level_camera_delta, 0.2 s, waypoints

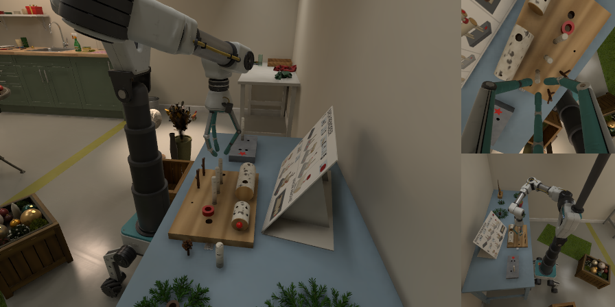R -33 385 750, 0 100 0, -99 0 14, 27, tips 0 -20 199, 18 10 200, -17 10 200. Base. Camera 511, 0 46 89, 100 -1 0

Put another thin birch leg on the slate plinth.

R501516500500500500501t500500500i500500500m500500500 B500500500
